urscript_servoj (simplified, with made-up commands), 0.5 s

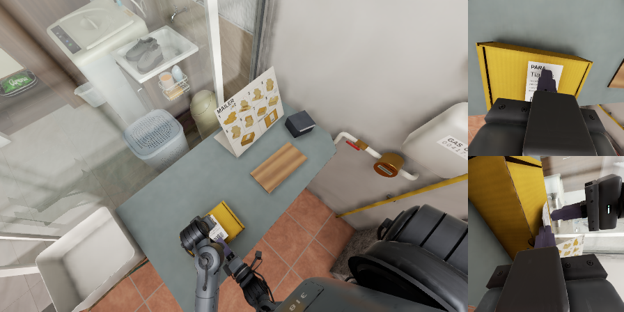R joints -27 3 -57 80 58 20 -79, 263 -10 971, 98 4 -21, 21 1 98, 0. L joints -9 -3 -40 102 40 -80 1, 349 -4 982, 18 -18 -97, 5 -98 19, 0. Torso joints 674. Base. Camera 210 -39 1787, 36 -27 -89, -61 -79 0
right: servoj([-0.4717, 0.0561, -0.9908, 1.4009, 1.0078, 0.3561, -1.3860])
right: rq_move(254)
left: servoj([-0.1573, -0.0467, -0.6919, 1.7889, 0.7059, -1.3995, 0.0185])
left: rq_move(255)
set_torso([0.674])
set_base([0.000, 0.000, 0.0000])

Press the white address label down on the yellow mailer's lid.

right: servoj([-0.4724, 0.0579, -0.9912, 1.4029, 1.0074, 0.3548, -1.3864])
right: rq_move(255)
left: servoj([-0.1912, -0.0873, -0.6385, 1.7488, 0.6581, -1.3388, 0.0004])
